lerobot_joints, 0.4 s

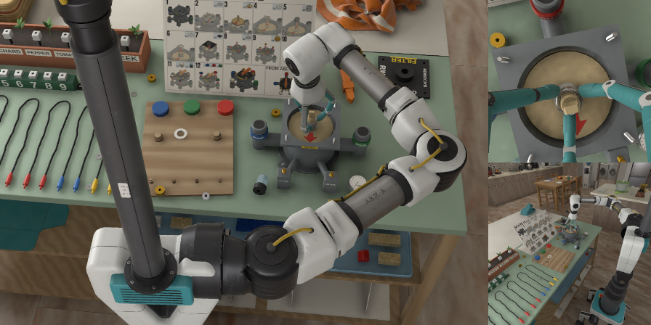R joints 97 60 -86 99 -100 91 -6, 580 -306 123, 19 -11 -98, -71 -70 -6, 26, tips 0 -19 199, 16 9 199, -18 11 199. Torso joints 293. Base. Camera -456 -204 1411, 57 4 -82, 4 -100 -2
{"j1.pos": 96.9, "j2.pos": 59.7, "j3.pos": -86.4, "j4.pos": 98.8, "j5.pos": -100.5, "j6.pos": 90.7, "j7.pos": -5.9, "grip.pos": 15, "thumb_x.pos": 0.0, "thumb_y.pos": -18.8, "thumb_z.pos": 199.2, "index_x.pos": 16.0, "index_y.pos": 8.9, "index_z.pos": 198.9, "middle_x.pos": -18.5, "middle_y.pos": 10.8, "middle_z.pos": 199.1, "t1.pos": 292.9, "forward.pos": 0.0, "left.pos": 0.0, "turn_left.pos": 0.0}

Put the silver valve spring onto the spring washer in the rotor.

{"j1.pos": 97.8, "j2.pos": 59.8, "j3.pos": -88.3, "j4.pos": 98.9, "j5.pos": -100.2, "j6.pos": 89.5, "j7.pos": -5.6, "grip.pos": 6, "thumb_x.pos": -1.0, "thumb_y.pos": -7.9, "thumb_z.pos": 196.2, "index_x.pos": 5.7, "index_y.pos": 3.2, "index_z.pos": 195.8, "middle_x.pos": -4.3, "middle_y.pos": 1.1, "middle_z.pos": 194.0, "t1.pos": 292.8, "forward.pos": 0.0, "left.pos": -0.2, "turn_left.pos": 0.0}
